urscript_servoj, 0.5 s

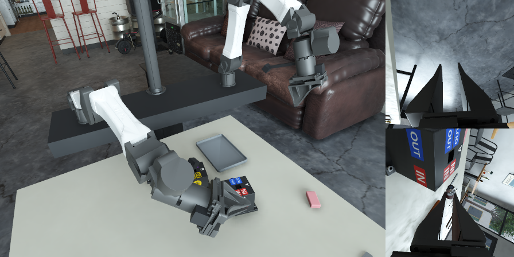R joints 15 78 29 17 52 57, 670 7 76, 46 77 -44, 8 46 89, 11. L joints -14 11 109 41 91 17, 401 376 103, 30 9 -95, -50 86 -8, 24. Camera 982 -200 522, -79 27 -55, 37 92 -8
servoj([0.2680, 1.3642, 0.5062, 0.2967, 0.9011, 1.0026]) # right
rq_move(219) # right
servoj([-0.2458, 0.1904, 1.9047, 0.7240, 1.5879, 0.2903]) # left
rq_move(172) # left

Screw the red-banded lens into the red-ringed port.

servoj([0.2688, 1.3852, 0.5600, 0.2291, 0.9011, 1.0041]) # right
rq_move(253) # right
